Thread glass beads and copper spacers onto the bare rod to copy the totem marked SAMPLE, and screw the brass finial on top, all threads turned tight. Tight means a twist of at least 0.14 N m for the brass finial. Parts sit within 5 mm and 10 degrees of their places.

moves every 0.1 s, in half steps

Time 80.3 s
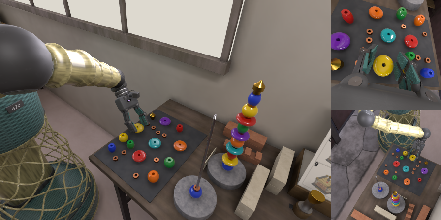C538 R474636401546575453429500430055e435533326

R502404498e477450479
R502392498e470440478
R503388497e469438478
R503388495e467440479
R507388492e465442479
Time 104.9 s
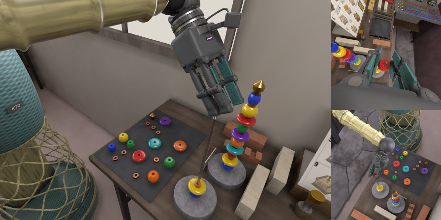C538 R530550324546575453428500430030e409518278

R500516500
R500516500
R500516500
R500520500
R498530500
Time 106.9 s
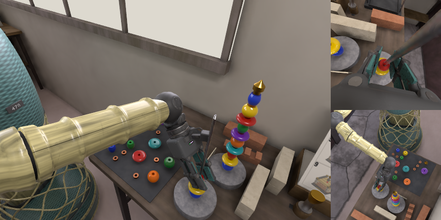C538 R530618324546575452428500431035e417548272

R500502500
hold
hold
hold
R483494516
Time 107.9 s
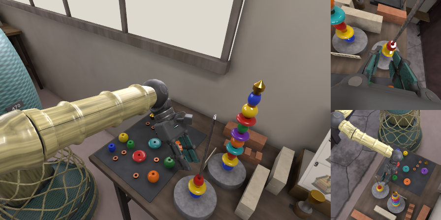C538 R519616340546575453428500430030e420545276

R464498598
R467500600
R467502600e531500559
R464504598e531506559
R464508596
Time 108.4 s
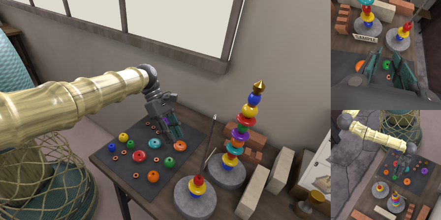C538 R510616366546575452428500431030e428544291

R464512596
R462514597
R460518597e527514568
R459524593
R460532587
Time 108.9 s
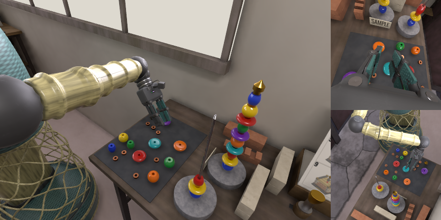C538 R500620392546575452428500431030e436546310

R457536581
R457540575
R463540555
R473534537e510528528
R485518518
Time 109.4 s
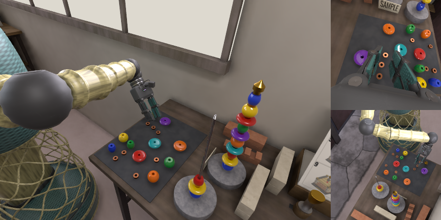C538 R490630409546575452428500431030e440552324

hold
hold
hold
R505516495
R510532490
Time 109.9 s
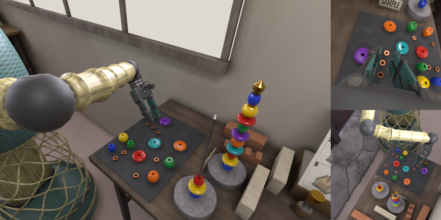C538 R490633409546575452428500431030e440554325

R510542490
R508544490
R505536493
R503524495
R502512498
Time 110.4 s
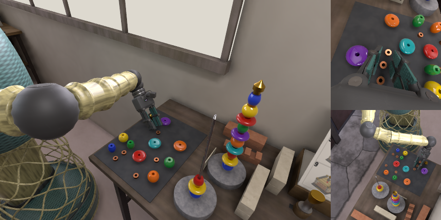C538 R492642407546575452428500431030e441559324

hold
hold
R500500500500500500484
hold
hold
hold
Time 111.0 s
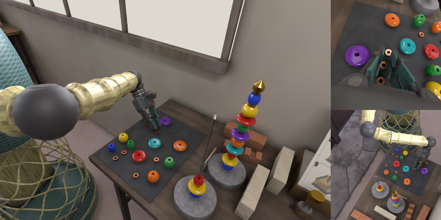C538 R492643407546575452428500431018e441559324

hold
R500500500500500500494
hold
hold
R500478500
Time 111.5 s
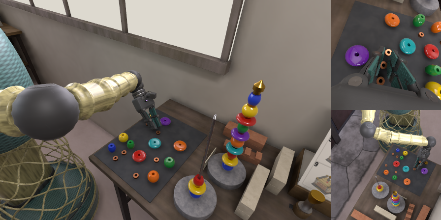C538 R492642407546575452428500431018e441559324

R502452498e495480487
R504424491
R507406484
R509396477
R514396470
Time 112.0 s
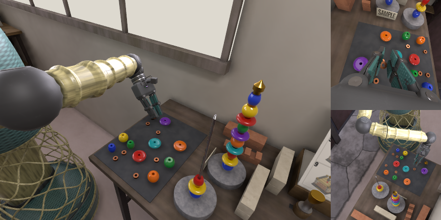C538 R494620403546575453428500430018e438547319

R518398463e470412474
R521400456e465410471
R522400450
R525406445
R530412440
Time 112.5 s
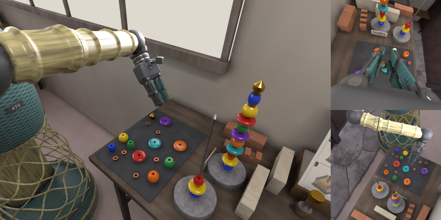C538 R500593390546575453428500430018e429528310

R529414438
R530416434
R531420429e469474454
R535424427e469480454
R536428422e470480456
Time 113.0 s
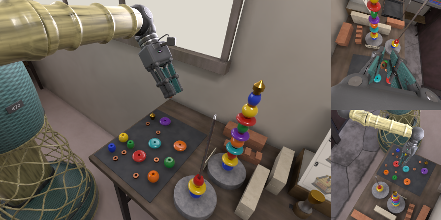C538 R508572371546575453428500430018e421519297

R536430420
R537434418
R539442416
R540446413
R542450411
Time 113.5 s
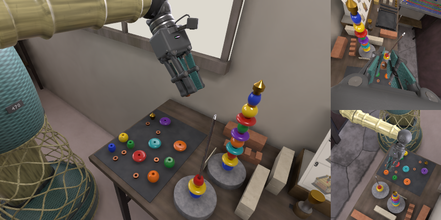C538 R518555348546575453428500431018e413515287

R543456408e480504466
R543468408e484510467
R541480409e487512470
R533490427
R524498450
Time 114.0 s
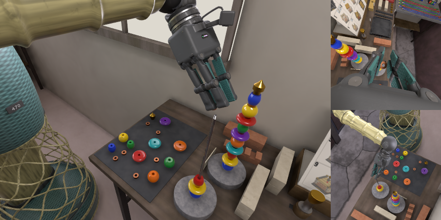C538 R529549326546575453428500431018e409517279

R513500475
hold
hold
hold
hold
hold
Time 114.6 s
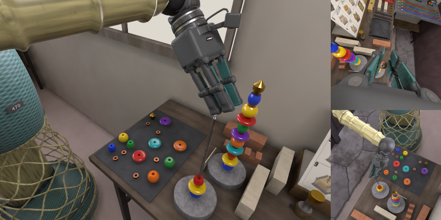C538 R530549323546575452428500431018e408517278

R500504502
R500508502
R500512500
R500516500
R498516500
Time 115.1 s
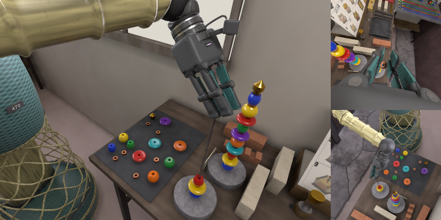C538 R530553324546575452428500431018e409518278

R498518500
R500524500
R500536500
R500560500
R500580500e511538485
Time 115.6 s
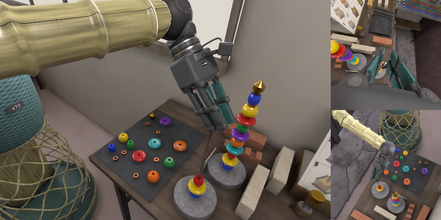C538 R530561324546575452428500431018e410522276

R500596500e513546483
R500606500e513548485
R498610502e514548489
R498608502e514548491
R500606502e515548493
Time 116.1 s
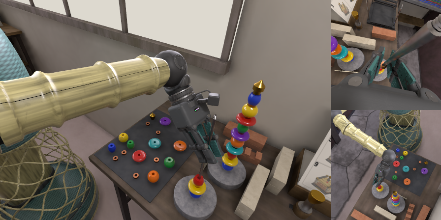C538 R530592323546575452428500431018e413534272

R498602500e515548495
R498586500
R498566500
R498544502
R498528502500500500512
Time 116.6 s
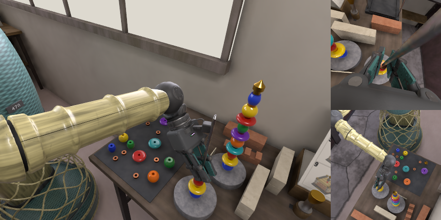C538 R530611324546575452428500431018e416544272

R500514502
hold
hold
R498498500
hold
hold
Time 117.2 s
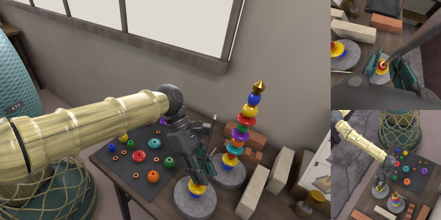C538 R530612324546575452428500431030e417544272

hold
R485494516
R469488534500500500536
R453488557e502490508
R447494575e510494518
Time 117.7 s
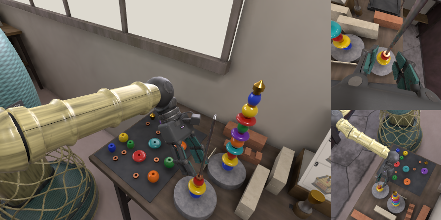C538 R522610333546575452428500430061e416542273

R447502585e519494531
R451508591
R451514595
R451518591
R452524589e528510545
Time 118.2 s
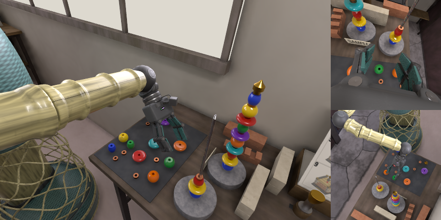C538 R509613357546575452428500431066e422541283

R452530589
R451538585
R452542580
R453548576
R457554567e526532543
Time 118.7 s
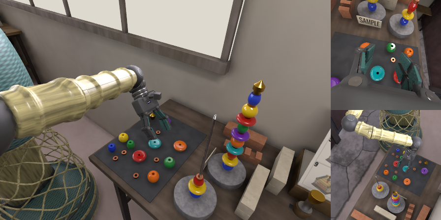C538 R496624379546575452428500431066e431545297

R466550549e521536532
R476540530
R487522515
hold
hold
hold
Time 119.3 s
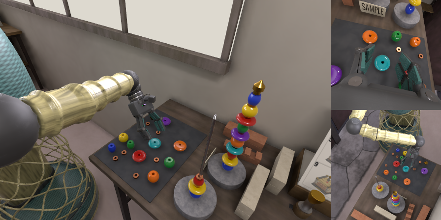C538 R492632384546575452428500431066e434551302

R505514495
R510530490
R510540490
R508542492
R505534495
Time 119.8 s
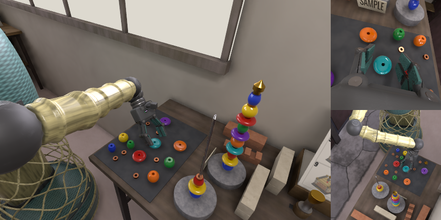C538 R494639382546575452428500431066e435555302

R503524497
R502512498
hold
hold
R500498500500500500484
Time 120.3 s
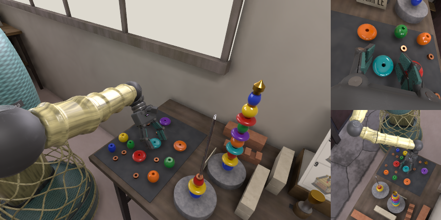C538 R494643382546575452428500431066e435557302

hold
hold
hold
hold
R500500502500500500495
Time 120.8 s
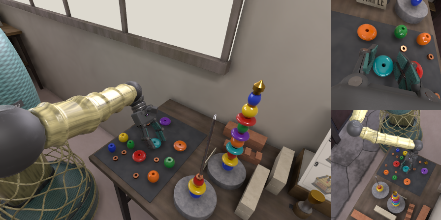C538 R495643382546575452428500431054e435556302

hold
R500500500
hold
R500496500
R500480500e496494491
R500458500e494482491
R500430500e490462490
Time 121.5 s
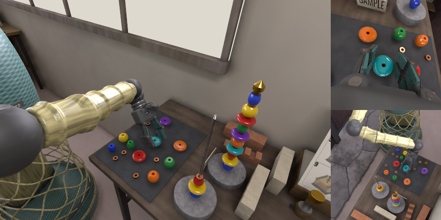C538 R495638382546575452428500431053e434555301

R500408500500500500500e485448489
R500398498e483444489
R500394498e481442490
R502394498e480440492
R502394498e480444494
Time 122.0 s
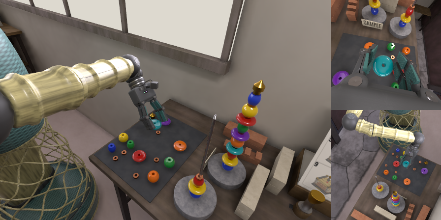C538 R495612381546575453428500430053e430540298

R501392496e476436495
R501394494e466408503
R503394493e462408506
R503392493e467430499
R506394489e468442495
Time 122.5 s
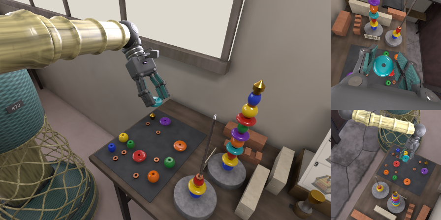C538 R495583380546575453428500430053e422520298

R506396482e456420504
R508394480e452422505
R508392480
R514400470
R521406458
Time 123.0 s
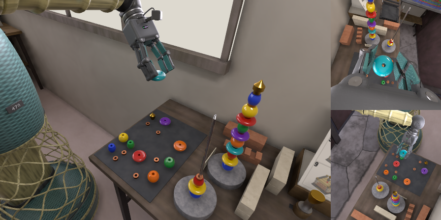C538 R497555374546575453428500430053e411503298

R527416447
R533426437
R545450425
R553472415e492514463
R557494414
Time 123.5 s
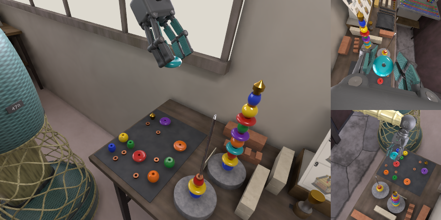C538 R508539355545576453428500431053e405501290

R557510414
R557522416
R557530418
R556536422
R554536429
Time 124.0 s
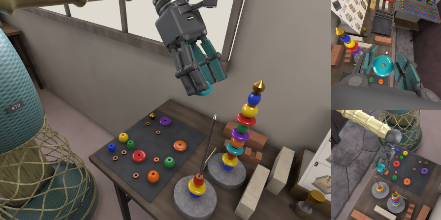C538 R523545333545576453428500431053e406509282

R541530444
R528522461e507526486
R515510482
hold
R499500504
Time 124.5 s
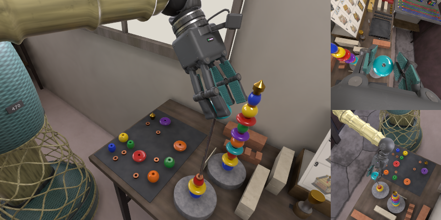C538 R530550323546575453428500431053e407514279

hold
hold
hold
R500502500
R500506500
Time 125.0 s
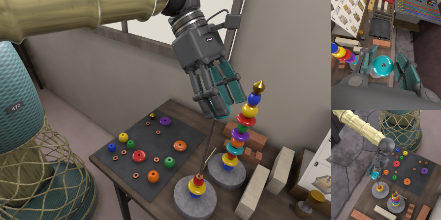C538 R530550323546575452428500431053e407514279

R500512500
R500516500
R500516502
R500516502
R500522500
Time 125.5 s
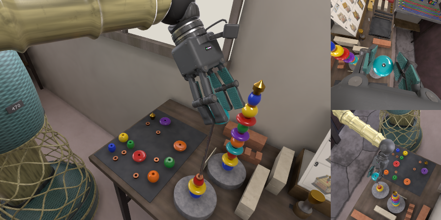C538 R530554323546575453428500430053e408515279

R498532500
R498554500
R500576500
R500596500e515542484
R500602500e515546484
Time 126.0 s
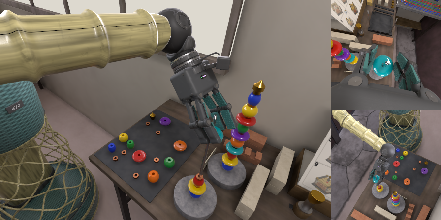C538 R530571323546575452428500431053e410522276

R500606500e515548486
R498606502
R498604500
R498600500
R498582500e513542495
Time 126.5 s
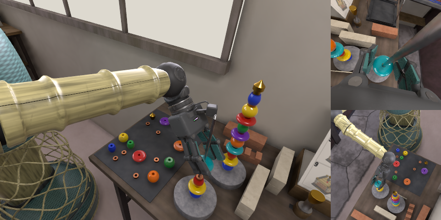C538 R530599323546575452428500431053e414534274

R498562500
R500540502
R500526502500500500512
hold
R498504500
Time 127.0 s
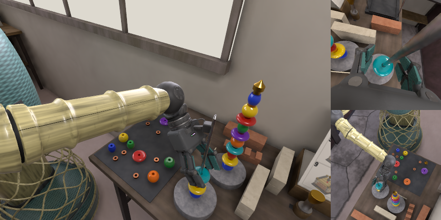C538 R530610323546575452428500431066e416539274

hold
hold
hold
R483492516
R465486536500500500464
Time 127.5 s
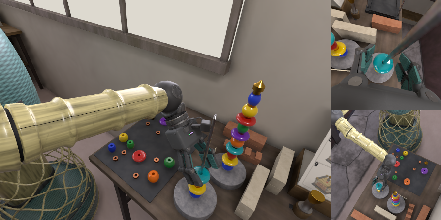C538 R527609326546575452428500431066e416539273

R452482560
R448486577e509484521
R453496592e520492534
R461506603e529496549
R468512605e533498558
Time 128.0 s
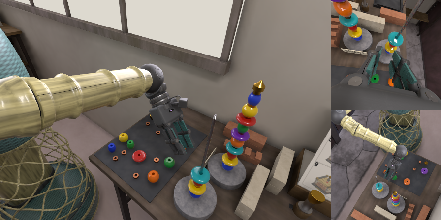C538 R516608348546575452428500430030e419535281

R468516605e536504562
R468520603
R469524601
R469528599
R466530598
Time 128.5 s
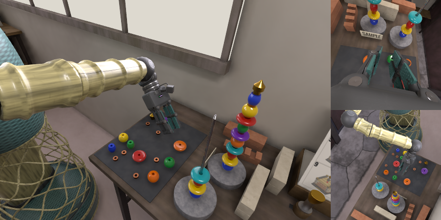C538 R507614376546575452428500431030e429536299

R466536596e532522569
R465544592e531530567
R462554586
R463554574
R467550556
